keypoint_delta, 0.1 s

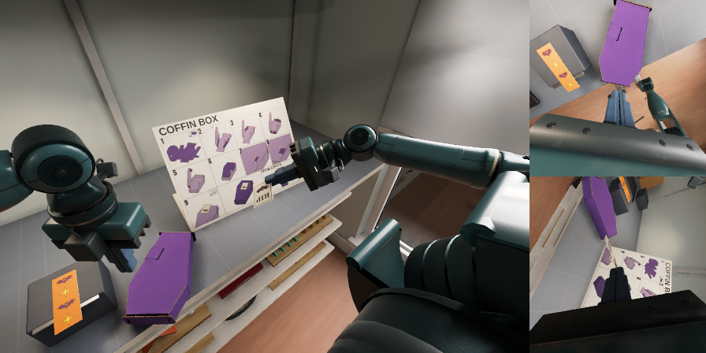R 15 335 417, -88 48 1, -48 -88 1, 0. L -229 347 212, 0 100 1, 100 0 0, 0. Base. Head -39 38. Camera 1366, 0 61 79, 100 0 0

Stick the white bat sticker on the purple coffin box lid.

R499500500501500500501500500 L499500500506500500496500500 B500500501
